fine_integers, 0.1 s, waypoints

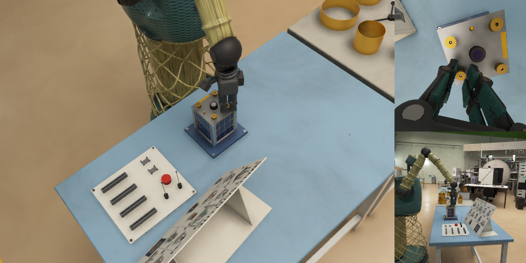R 648 -159 1049, 0 0 -100, -93 38 0, 20. Base. Camera 1339 -561 2056, -53 22 -82, 49 87 -8
64847,-15866,104887,17540,-26056,-56,2003,0,0,0

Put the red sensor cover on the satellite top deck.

65103,-17479,110484,19132,-24912,-51,4805,-4,1,-5
